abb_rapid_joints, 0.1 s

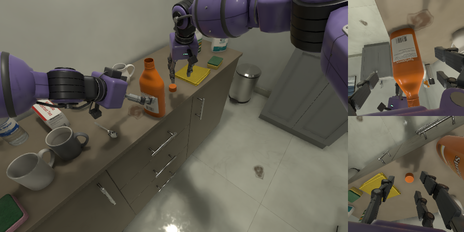R joints 125 43 -104 59 -77 62 -144, 803 -78 921, 26 2 -97, -8 100 0, 58. L joints 109 80 -96 118 -145 25 -115, 665 85 936, 62 -50 -61, 62 79 -2, 128. Torso joints 395. Camera 194 -6 1318, 68 -5 -73, -7 -100 0
T_ROB_R: MoveAbsJ [124.5,43.2,-103.5,58.7,-76.9,61.6,-143.8], vmax, fine, tool0;
T_ROB_R: g_MoveTo 58.5;
T_ROB_L: MoveAbsJ [109.4,79.5,-96.0,117.6,-144.7,24.5,-115.2], vmax, fine, tool0;
T_ROB_L: g_MoveTo 128.0;
Set_torso [395.0];

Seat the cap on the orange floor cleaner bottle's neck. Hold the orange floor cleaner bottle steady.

T_ROB_R: MoveAbsJ [121.5,37.4,-102.7,50.0,-77.5,59.4,-146.3], vmax, fine, tool0;
T_ROB_L: MoveAbsJ [104.1,78.4,-92.4,116.2,-151.9,22.6,-112.5], vmax, fine, tool0;
